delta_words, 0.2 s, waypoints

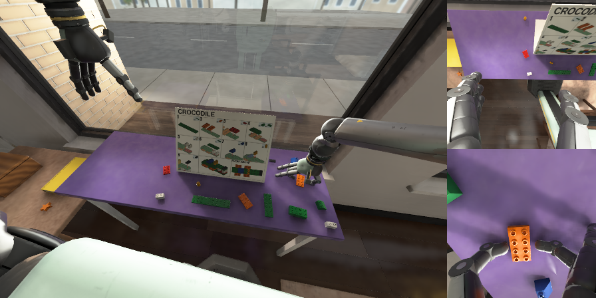R 354 610 362, 0 100 0, -91 0 41, 40, tips 0 -29 129, 23 103 129, 0 28 131, -23 103 129. L -311 201 397, 0 100 0, 98 0 -21, 126, tips 0 76 145, 23 -74 147, 0 -74 147, -23 -74 147. Base. Camera 610, 0 73 68, 100 0 0

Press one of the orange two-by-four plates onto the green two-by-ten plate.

R right 1 up 2 close 19t500511500i500500500m500489500r500500500 L right 0 B500500500
